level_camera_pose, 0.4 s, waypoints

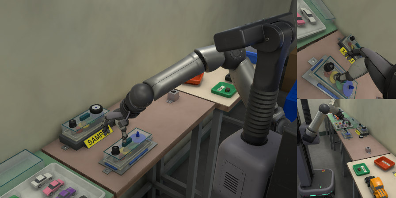R -99 616 853, 0 100 0, -80 0 60, 63, tips 13 2 104, 20 77 105, 5 77 105, -9 34 55. Base. Camera 712, 1 49 87, 100 -1 0
R475654463500600500420500560063t500500500i500500500m500500500r500500500 B500500500

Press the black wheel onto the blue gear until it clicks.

R476647506500600500422500563063r500500499
